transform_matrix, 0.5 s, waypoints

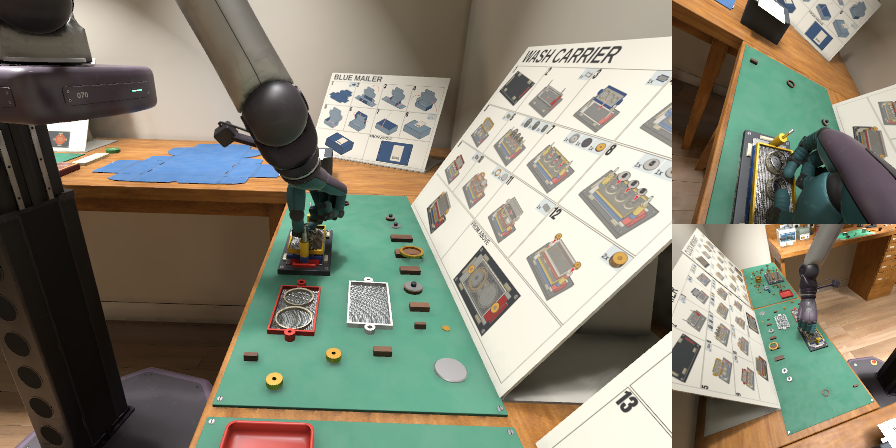R 517 3 920, 0 0 -100, 19 98 0, 5, tips 18 33 107, 18 61 108, 7 44 72, -10 40 63, -21 38 57. Base. Camera 690 -547 1186, -21 89 -39, 97 24 3
matrix: -0.981 0.194 -0.002 0.517 0.194 0.981 -0.002 0.003 0.001 -0.002 -1.000 0.920; gripper: 0.005; thumb: 0.018 0.033 0.107; index: 0.018 0.061 0.108; middle: 0.007 0.044 0.072; ring: -0.010 0.040 0.063; little: -0.021 0.038 0.057
base: 0.000 0.000 0.000

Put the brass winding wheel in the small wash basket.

matrix: -0.967 0.255 0.001 0.522 0.255 0.967 0.002 0.000 0.000 0.002 -1.000 0.938; gripper: 0.004; index: 0.018 0.060 0.108; middle: 0.006 0.044 0.073; ring: -0.010 0.040 0.066; little: -0.021 0.039 0.059
